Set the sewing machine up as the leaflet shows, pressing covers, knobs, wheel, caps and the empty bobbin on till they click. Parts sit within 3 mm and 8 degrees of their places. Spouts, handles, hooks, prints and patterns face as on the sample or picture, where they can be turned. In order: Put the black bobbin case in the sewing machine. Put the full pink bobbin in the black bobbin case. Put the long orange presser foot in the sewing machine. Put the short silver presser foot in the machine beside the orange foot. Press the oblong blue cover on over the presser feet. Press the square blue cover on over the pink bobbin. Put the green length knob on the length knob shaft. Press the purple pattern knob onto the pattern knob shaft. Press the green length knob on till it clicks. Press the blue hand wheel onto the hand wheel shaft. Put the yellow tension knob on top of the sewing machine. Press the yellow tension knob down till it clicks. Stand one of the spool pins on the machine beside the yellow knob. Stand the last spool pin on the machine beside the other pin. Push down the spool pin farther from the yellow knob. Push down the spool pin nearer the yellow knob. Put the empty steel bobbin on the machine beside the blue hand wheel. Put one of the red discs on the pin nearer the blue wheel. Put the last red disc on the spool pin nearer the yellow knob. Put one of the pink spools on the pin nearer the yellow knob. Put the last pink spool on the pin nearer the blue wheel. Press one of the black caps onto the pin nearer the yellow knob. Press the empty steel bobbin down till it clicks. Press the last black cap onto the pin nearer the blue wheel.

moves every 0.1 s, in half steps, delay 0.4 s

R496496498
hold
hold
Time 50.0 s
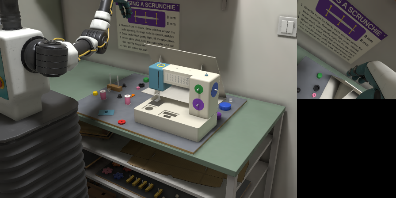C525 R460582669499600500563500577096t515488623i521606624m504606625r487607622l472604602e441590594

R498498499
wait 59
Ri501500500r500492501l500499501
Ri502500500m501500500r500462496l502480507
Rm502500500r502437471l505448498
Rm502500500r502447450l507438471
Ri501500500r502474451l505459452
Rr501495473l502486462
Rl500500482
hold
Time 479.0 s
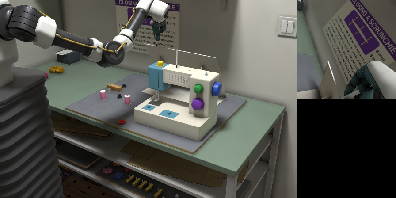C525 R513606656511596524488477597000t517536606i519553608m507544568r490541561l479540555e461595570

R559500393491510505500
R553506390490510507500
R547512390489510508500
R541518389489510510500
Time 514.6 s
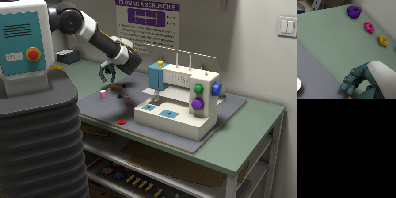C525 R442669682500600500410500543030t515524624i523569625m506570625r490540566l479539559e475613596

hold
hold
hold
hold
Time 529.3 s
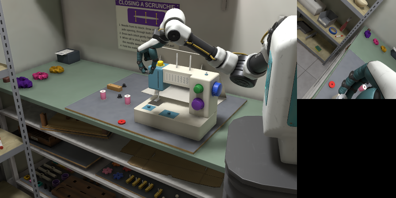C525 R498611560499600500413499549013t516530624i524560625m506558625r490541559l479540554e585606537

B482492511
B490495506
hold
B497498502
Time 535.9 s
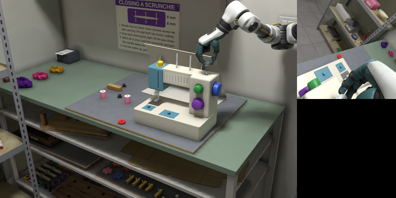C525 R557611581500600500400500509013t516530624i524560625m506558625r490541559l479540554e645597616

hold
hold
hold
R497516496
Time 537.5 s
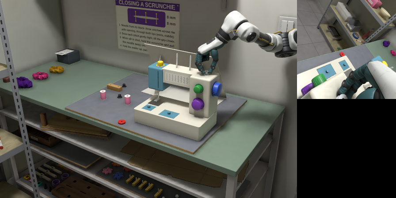C525 R557620581499600500400499509013t516530624i524559625m506558625r490541559l479540554e648605612

Rt500499500i500501500m500501500
Rt500497499i500503500m500503500
Rt500495500i500506500m500505500
Rt500493500i500509500m500511500r500500502l500500502
Rt500497500m500508500r500501503l501498503
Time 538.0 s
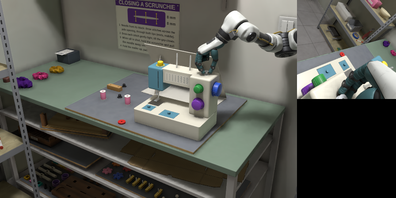C525 R557620581499600500400499509014t516529625i524559625m506558625r490541559l479540554e648604612

Rt499500500i500504500r500500504
Rt500502500l501499503
R501488498r500500502l500500502
R501480498t500501500r500500502
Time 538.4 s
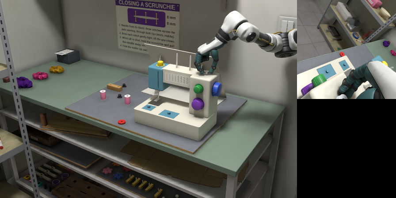C525 R557620581499600500400499509025t515524624i524565625m506564625r490541560l478540554e648605612

R503474499l500500501
R503476499r500499501l500500501
R501482498r500499501
hold
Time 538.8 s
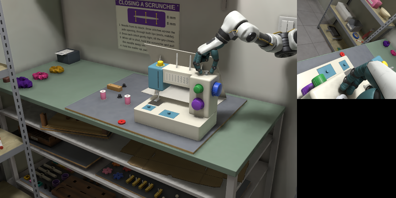C525 R557620581499600500400499509029t515524624i524569625m507569625r490541564l479539558e648604612

hold
hold
hold
hold
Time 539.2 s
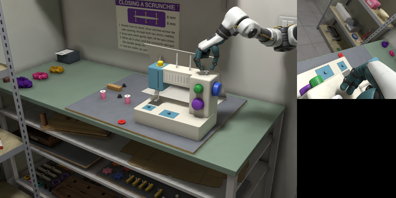C525 R557616581499600500400499509029t515525624i524569625m507569625r490541565l479539559e648599615

hold
hold
R500498496t512505500i501510501m500504501r500500501
Rt538523493i502532499m500521504r500500516l500500502
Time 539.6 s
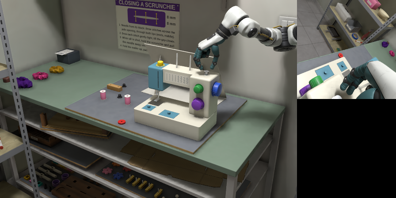C525 R557616581499600500400499509029t515525624i524569625m507569625r490540566l479539559e648599615

Rt550542479i503556486m499552499r497519544l498506527
Rt538557463i502557476m498566486r493568550l489539545
Rt504559456i501539476m498554479r492600517l476572529
Rt488541468i500519484m499533478r496580491l483576499
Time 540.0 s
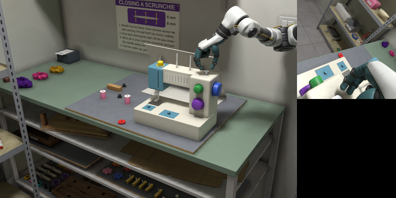C525 R557616581499600500400499509029t518526624i524571626m507569626r490540566l479539559e648599615

Rt490518486i500508492l494543486
Rt496501500i497495506m499500499r501507494l502511492
Rt499487510i491465524m499464519r501480511l502499500
Rt491473513i490432529m499414510r503434514l506470513
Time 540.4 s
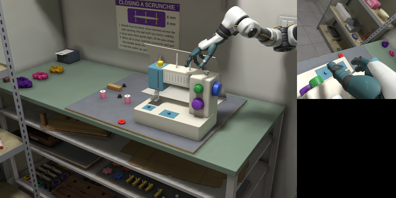C525 R557616581499600500400499509037t570584590i527635606m505637617r484603621l464573605e648599615

Rt479461508i494424517m502406473r506407481l514433499
Rt467455496i499441502m503435454r506428454l516430472
Rt474468492i501471496m503477463r504468451l509456457
Rt486483494l506487472
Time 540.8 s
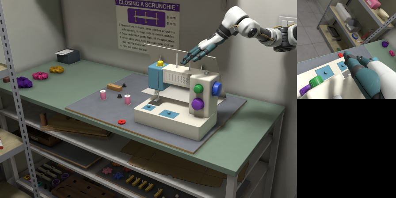C525 R557616581499600500400499509022t558598580i523631609m504640613r483635607l460615592e648599615

Ri501494498m500499493r500499491l503499492
Rt498498499i500498499l501500496
Rr500500499
R499500497
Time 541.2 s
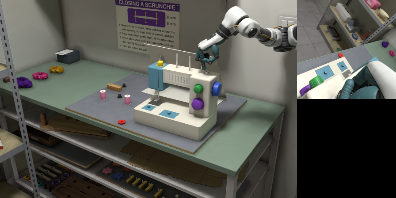C525 R557616581499600500400499509000t528550584i516554626m506545581r490541575l475539572e648599615

R499506497t499500500
R499516497t499500500i500502501
R500522496i500502501
R500524496
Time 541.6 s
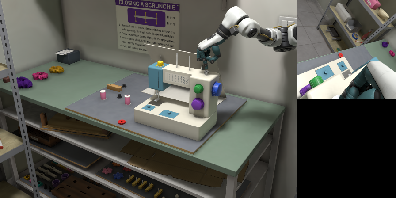C525 R557616581499600500400499509000t523544580i517547624m506544575r490540566l478538561e648599615

R502532496
R502538496i499503501
Ri499504501
R495500497500500500500
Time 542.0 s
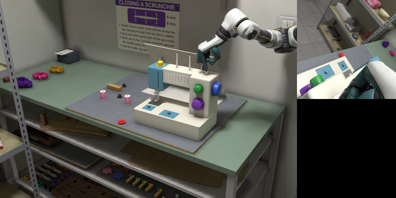C525 R557618581499600500400499509000t522544580i518546624m506544575r490540566l478538560e648601614

Ri499504501
Ri499505502
Ri499504501
R502500496501500498500i499504501
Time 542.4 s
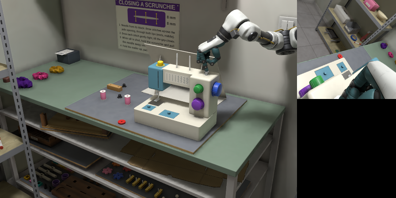C525 R557619581496600501400496509000t522544580i518544623m506544575r490540566l478538560e649602613

R502500496i499504501
Ri499505502
hold
Ri499505502
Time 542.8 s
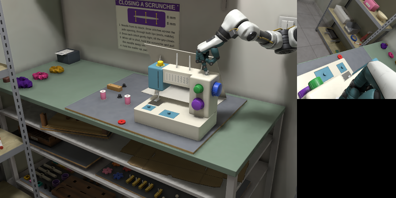C525 R556618581496600500400496509000t522543581i518545624m506544575r490540566l478538560e649601614

Ri499506502
hold
hold
hold
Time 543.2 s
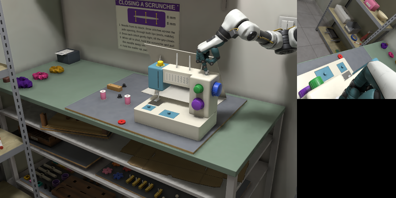C525 R556618581497600501400497509000t522544580i517546624m506544575r490540566l478538560e648602614

Ri499505502
hold
Ri499506502
hold
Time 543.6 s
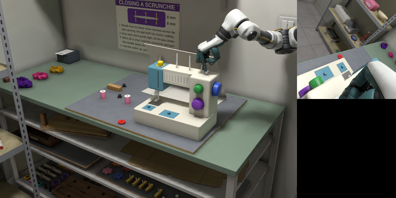C525 R556618581497600501400497509000t522544580i517547624m506544575r490540566l478538560e648602614

hold
hold
hold
hold
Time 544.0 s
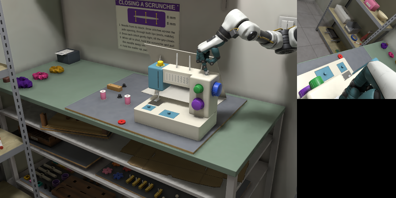C525 R556618581497600501400497509000t522544580i517547624m506544575r490540566l478538560e648602614

hold
hold
hold
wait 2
Ri499505501
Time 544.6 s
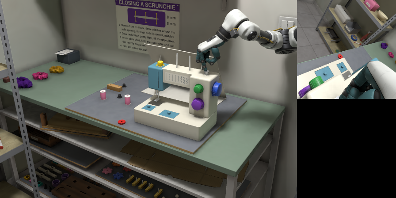C525 R556618581497600501400497509000t522544580i517548624m506544575r490540566l478538560e648602614

hold
Ri499503501
Ri499505502
Ri499504502
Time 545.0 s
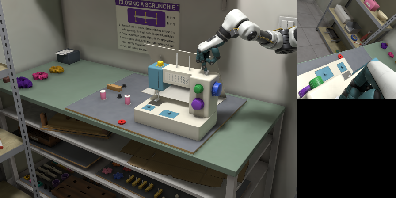C525 R556618581497600501400497509000t522544580i517548624m506544575r490540566l478538560e648602614

Ri499504501
hold
Ri499503501
Ri499505502
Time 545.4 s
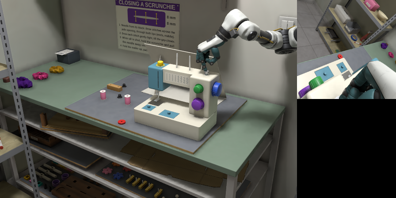C525 R556618581497600501400497509000t522544580i517547624m506544575r490540566l478538560e648602614

Ri499504501
hold
Ri499505501
Ri499507502
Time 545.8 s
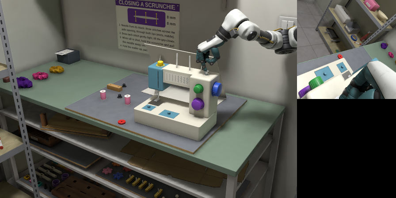C525 R556618581497600501400497509000t522544580i517547624m506544575r490540566l478538560e648602614

Ri499507502
hold
Ri499507502
Ri499507502
hold
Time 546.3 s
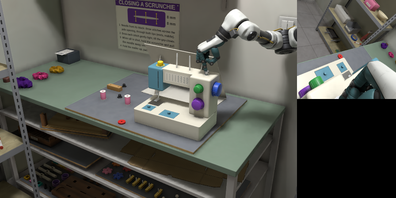C525 R556618581497600501400497509000t522544580i517546624m506544575r490540566l478538560e648602614

hold
hold
hold
Ri498507502
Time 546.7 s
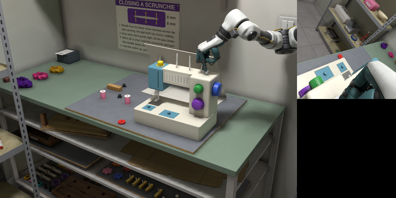C525 R556618581497600501400497509000t522544580i517547624m506544575r490540566l478538560e648602614

hold
hold
hold
hold
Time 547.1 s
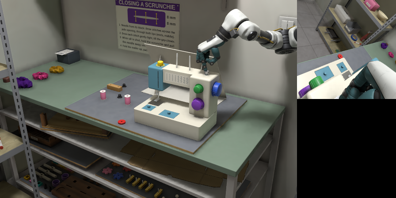C525 R556618581497600501400497509000t522544580i517547624m506544575r490540566l478538560e648602614

hold
hold
hold
hold
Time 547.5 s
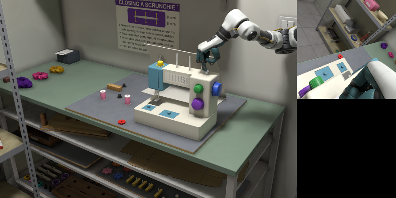C525 R556618581497600501400497509000t522544580i517549625m506544575r490540566l478538560e648602614

Ri499505501
hold
Ri499504501
hold
Ri499505502
Ri499504501
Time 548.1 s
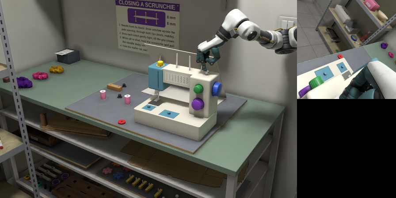C525 R556618581497600501400497509000t522544580i517549625m506544575r490540566l478538560e648602614

Ri499502501
Ri499503501
hold
Ri499503500
hold
Ri499504501
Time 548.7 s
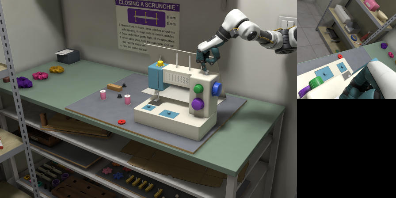C525 R556618581497600501400497509000t522544580i517549625m506544575r490540566l478538560e648602614

Ri499507502
Ri500500501
Ri500499500
R501492498501500498500i500498499
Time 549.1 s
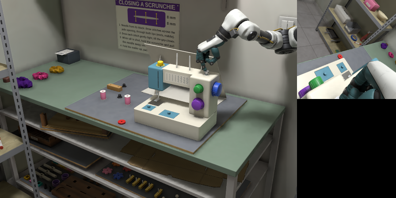C525 R556618581497600501400497509000t522544580i517549624m506544575r490540566l478538560e648602614

R504480497500500496500i500498499
R505468498501500494500i500500499
R506464496498502495500i500500501
R504472495i500501501
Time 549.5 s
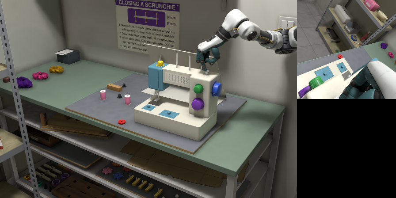C525 R556618581497600501400497509000t522544580i517548625m506544575r490540566l478538560e648602614

R502484496501500498500
hold
hold
hold
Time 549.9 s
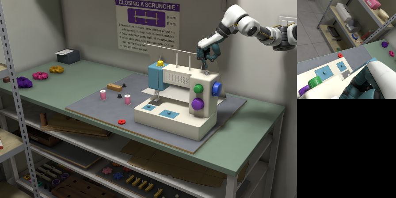C525 R557614581500600500400500509000t522544580i517547624m506544575r490540566l478538560e647598616

hold
hold
R498496495
hold
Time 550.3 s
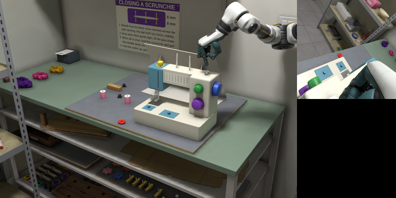C525 R558612581501600500400501509000t522544580i517548625m506544575r490540566l478538560e646597616

hold
hold
R499498497
hold
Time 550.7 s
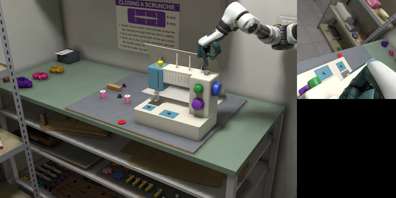C525 R557612581501600500400501509000t522544580i517548625m506544575r490540566l478538560e646597615

Ri500501500
Rt499501509i498510503
Rt497492529i497530504
Rt495467543i497548502
Rt495449533i499546498l501501500
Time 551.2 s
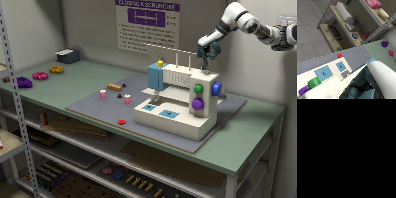C525 R557612581501600500400501509000t522544580i517548625m506544575r490540566l478538560e645598615

Rt497455514i501533495
Rt499473499
Rt499489497i500506498
Rt499495499
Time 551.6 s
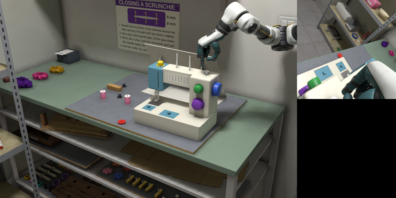C525 R557612581501600500400501509007t519536610i515573629m506544575r490540566l478538560e645598615

hold
Rt500499500
R495490496501500503500t500516502i500490502
R488476497501502507500t500511502i500489502
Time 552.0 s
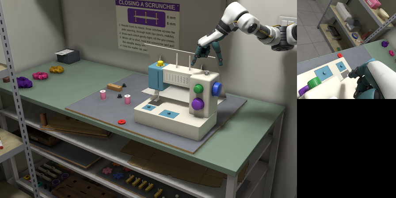C525 R557612581501600500400501509070t515489623i515605624m506544575r490540566l479539560e645598615

R479458501504504515500t500514501i500487501
R472440509508506521500t500509500i500489500
R468428521515508525500t500508499i500490499
R470430535520512523500t500509499i500490499
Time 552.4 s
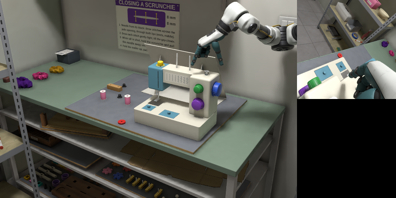C525 R557612581500600501400500509067t515491624i515603625m506544575r490540566l479539560e645598615

R480442548525514516500t500509500i500495500
R492458556530512507500t500504500i500495500
R500472551528510502500t500503500
R506482538523508498500i500497500l500500499
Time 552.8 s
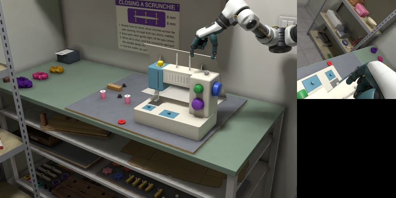C525 R552602584488599505401488512043t515507625i515586625m506544575r490540566l479539560e642600612

R505488522516504499500t501508499i501491499m500500498r500500498l500500498
R503492508t500501500i500498500m500500499r499500500l500500499
Rt500499500i500502500m500500501r500500501l501500500
Rm500500501
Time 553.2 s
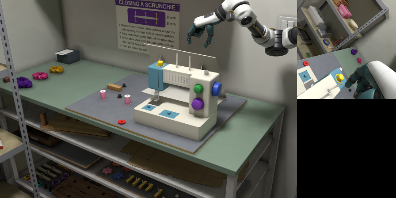C525 R549594595483596523404479517032t515514624i515579625m506544575r490540566l479539560e638601609

hold
hold
hold
B501501499
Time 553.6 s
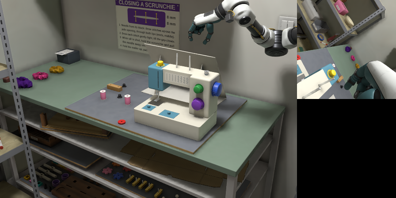C525 R550593598484594530404478517028t515517624i515576625m506544574r490540565l478539559e637601609

B504506492
B511514479
B519524463
B527533450
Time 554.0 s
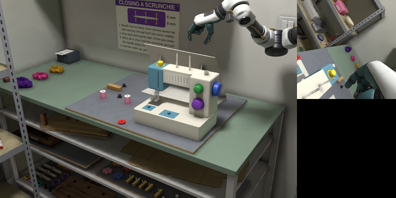C525 R550593598484594530404478517030t515515624i515578625m506544574r490540566l479539559e637601609

B533540439
B538545431
B541549425
B543550423
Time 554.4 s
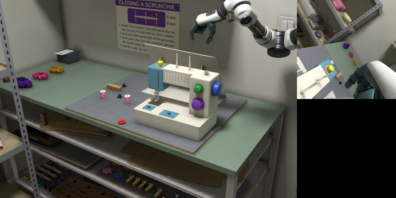C525 R554593601485594531405478522030t515515624i515578625m506544574r490540566l479539559e640602605

B543550422
B541547425
B536543433
B531537443
